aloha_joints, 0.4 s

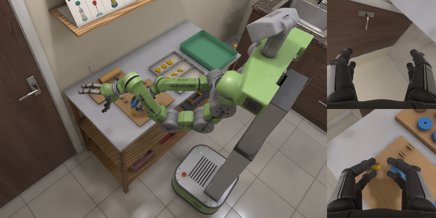R joints -42 6 63 21 17 -62 106, 565 235 928, 45 41 -79, 68 -74 0, 25, tips 18 -20 146, 18 20 147, -18 21 147, -18 -21 147. L joints 30 17 42 91 137 124 134, 591 494 1218, 66 38 -65, -58 -29 -76, 126, tips 18 74 147, 18 -74 147, -18 -74 147, -18 74 147. Torso joints 768. Base. Camera -69 919 2190, 31 -50 -81, -78 -62 8
[0.524, 0.290, 0.734, 1.592, 2.383, 2.169, 2.345, 1.00, 0.018, 0.074, 0.147, 0.018, -0.074, 0.147, -0.018, -0.074, 0.147, -0.018, 0.074, 0.147, -0.726, 0.108, 1.104, 0.369, 0.300, -1.081, 1.842, 0.19, 0.018, -0.020, 0.146, 0.018, 0.020, 0.147, -0.018, 0.021, 0.147, -0.018, -0.021, 0.147, 0.768, 0.000, 0.000, 0.000]

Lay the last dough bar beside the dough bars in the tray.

[0.523, 0.289, 0.735, 1.593, 2.382, 2.171, 2.344, 1.00, 0.018, 0.074, 0.147, 0.018, -0.074, 0.147, -0.018, -0.074, 0.147, -0.018, 0.074, 0.147, -0.776, 0.261, 0.964, 0.304, 0.192, -1.015, 1.963, 0.19, 0.018, -0.020, 0.146, 0.018, 0.020, 0.147, -0.018, 0.021, 0.147, -0.018, -0.021, 0.147, 0.768, 0.000, 0.000, 0.000]
